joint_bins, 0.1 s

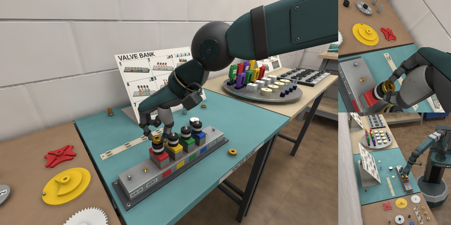R joints 38 23 85 35 -1, 568 -373 122, -1 -1 -100, 80 -60 0, 9, tips 11 30 124, 18 63 125, 7 45 70. Torso joints 472. Base. Camera 600 -55 360, -17 -86 -47, -98 21 -2

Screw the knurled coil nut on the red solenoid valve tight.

128 128 128 128 128 1 128 128 128 128 128 128 128 128 128 128 128 128 128
